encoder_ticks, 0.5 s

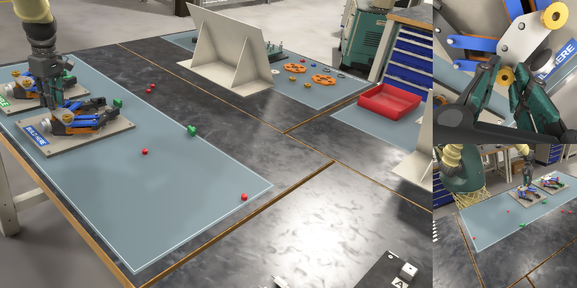R joints 145 -13 20 103 -2 -40 125, 692 56 86, 0 0 -100, -99 15 0, 24. Torso joints 560. Base. Camera -188 -677 648, 82 19 -54, 28 -95 9
3697,1896,2280,3215,2024,1589,3466,24,560,0,0,2048

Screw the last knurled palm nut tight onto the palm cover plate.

3676,1944,2323,3217,1910,1585,3286,39,560,0,0,2047
